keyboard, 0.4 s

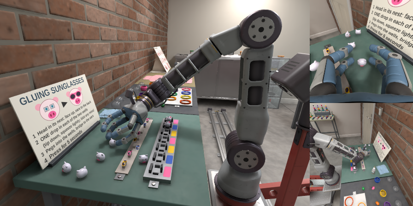R -136 291 527, -62 42 -67, -73 0 68, 38, tips 18 -27 147, 18 27 147, -18 27 147, -18 -27 147. Camera 332, 0 32 95, 100 -1 0

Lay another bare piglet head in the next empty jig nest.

> d1 f9 x19 thumb 0 8 0 index 0 -12 0 middle 0 -10 0 ring 0 12 0
